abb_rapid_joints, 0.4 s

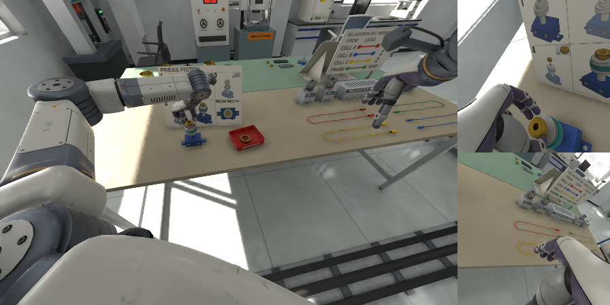R joints 88 41 -57 101 -117 100 -131, 593 -196 1138, 0 0 -100, 100 0 0, 96, tips 15 -12 123, 21 106 124, 4 106 125, -13 107 122, -28 104 102. L joints 95 55 -100 96 60 -102 120, 571 402 949, 1 0 -100, -16 -99 0, 35, tips 15 -22 124, 24 -71 125, 6 -72 125, -10 -40 66, -21 -39 60. Torso joints 663. Head 22 49. Camera 123 29 1372, 61 25 -75, 37 -93 0
T_ROB_R: MoveAbsJ [87.8,41.2,-56.6,100.7,-117.3,99.5,-131.5], vmax, fine, tool0;
T_ROB_R: g_MoveTo 96.0;
T_ROB_R: Set_thumb [14.9,-12.0,123.1];
T_ROB_R: Set_index [21.1,105.6,124.2];
T_ROB_R: Set_middle [4.0,106.3,125.3];
T_ROB_R: Set_ring [-12.5,106.7,121.6];
T_ROB_R: Set_little [-28.1,104.4,102.2];
T_ROB_L: MoveAbsJ [94.9,54.9,-100.1,95.6,59.9,-102.4,119.7], vmax, fine, tool0;
T_ROB_L: g_MoveTo 35.1;
T_ROB_L: Set_thumb [15.3,-21.6,124.2];
T_ROB_L: Set_index [23.8,-71.5,125.0];
T_ROB_L: Set_middle [6.0,-72.1,125.3];
T_ROB_L: Set_ring [-9.7,-40.2,65.7];
T_ROB_L: Set_little [-21.4,-39.1,59.6];
Set_torso [663.0];
Set_head [21.9,48.8];

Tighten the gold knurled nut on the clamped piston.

T_ROB_R: MoveAbsJ [87.7,41.2,-56.7,100.9,-117.4,99.5,-131.3], vmax, fine, tool0;
T_ROB_L: MoveAbsJ [99.1,41.8,-109.9,71.6,85.1,-113.0,153.8], vmax, fine, tool0;
T_ROB_L: g_MoveTo 17.2;
T_ROB_L: Set_thumb [15.9,-37.1,121.3];
T_ROB_L: Set_index [22.8,-63.4,124.0];
T_ROB_L: Set_middle [6.0,-63.3,123.3];
T_ROB_L: Set_ring [-9.7,-40.2,64.7];
T_ROB_L: Set_little [-21.4,-39.1,58.6];
